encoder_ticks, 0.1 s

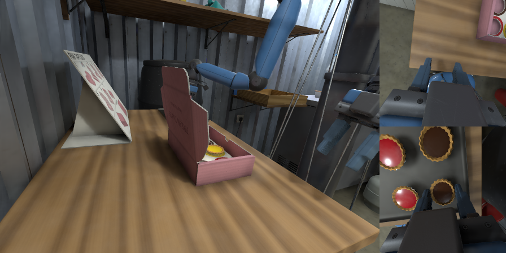R joints 55 5 100 9 -96 -44, 345 -537 851, 21 -3 -98, -16 -99 0, 48. L joints 2 -14 130 10 -92 -11, 422 190 925, 40 -16 -90, -21 -98 8, 45. Torso joints 718. Base. Camera 834 295 1068, -51 -80 -32, -85 52 7
2675,2100,3189,2147,952,1544,48,2073,1893,3522,2162,998,1927,45,718,0,0,2048

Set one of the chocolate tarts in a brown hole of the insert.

2675,2100,3189,2147,952,1544,45,2073,1893,3522,2162,998,1927,45,718,0,0,2048
